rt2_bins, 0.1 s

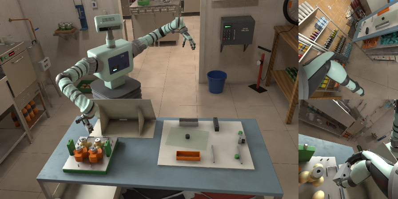R 400 -495 157, 0 0 -100, -98 18 0, 48, tips 13 7 105, 20 67 105, 6 68 105. L 360 471 330, 0 0 -100, -100 0 0, 81, tips 13 10 103, 18 -89 104, 3 -89 105. Base. Camera 1507 -942 1003, -65 55 -53, 68 73 -9

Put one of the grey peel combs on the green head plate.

0 122 123 127 128 128 114 149 128 128 128 128 128 128 128 128 128 128 128 128 128 128 128 0 128 128 128 128 128 128 128 128 128 128 128 128
